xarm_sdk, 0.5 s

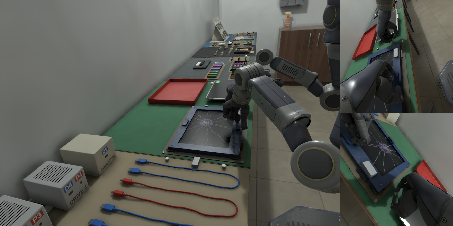R 425 -211 11, 2 -6 -100, 94 35 0, 2, tips 18 33 107, 19 56 108, 7 45 63, -10 43 56, -22 41 51. L 392 7 26, -4 8 -100, -40 91 9, 22, tips 17 -23 107, 16 -77 111, 7 -43 74, -10 -40 66, -22 -39 59. Base. Camera 355 759 444, 34 -84 -42, -94 -33 -10
right.set_servo_cartesian([424.5, -211.0, 10.8, 179.9, 3.7, 110.4])
right.set_gripper_position(20)
right.move_thumb(17.7, 33.4, 107.0)
right.move_index(18.5, 56.5, 107.5)
right.move_middle(6.6, 44.8, 62.8)
right.move_ring(-9.9, 43.1, 55.9)
right.move_little(-21.6, 41.4, 50.8)
left.set_servo_cartesian([392.5, 6.9, 26.3, 174.8, 0.1, -156.1])
left.set_gripper_position(193)
left.move_thumb(16.5, -23.4, 106.7)
left.move_index(15.5, -77.1, 110.7)
left.move_middle(6.6, -43.3, 73.8)
left.move_ring(-9.8, -40.4, 66.1)
left.move_little(-21.6, -39.4, 59.3)
base.move(0.0, 0.0, 0.0)

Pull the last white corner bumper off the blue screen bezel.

right.set_servo_cartesian([425.9, -212.5, -7.3, 180.0, 4.0, 110.5])
right.set_gripper_position(0)
right.move_thumb(17.7, 38.4, 105.0)
right.move_index(19.5, 50.5, 104.5)
right.move_middle(6.6, 44.6, 62.9)
right.move_ring(-10.3, 42.7, 55.9)
right.move_little(-20.9, 40.6, 51.5)
left.set_servo_cartesian([392.4, 6.9, 22.7, 174.2, 0.0, -156.1])
left.set_gripper_position(173)
left.move_thumb(16.5, -23.5, 106.7)
left.move_index(16.8, -72.2, 108.9)
left.move_middle(6.6, -43.3, 73.9)
left.move_ring(-9.8, -40.5, 66.3)
left.move_little(-21.3, -39.3, 58.7)
